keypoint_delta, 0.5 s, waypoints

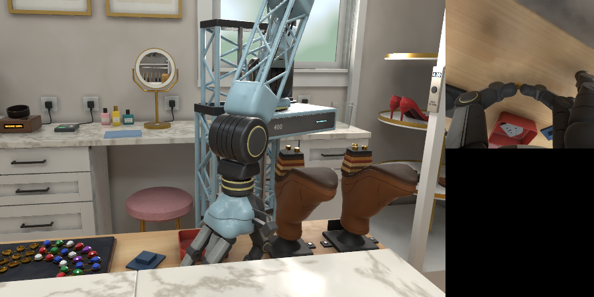R 29 411 624, 0 100 0, -84 0 -54, 4, tips 0 -17 158, 30 112 167, 0 11 160, -30 111 168. Camera 436, 0 24 97, 100 -1 0

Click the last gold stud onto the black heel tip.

R497496501497500497504500502t500507495i500485509m500489493r500487508
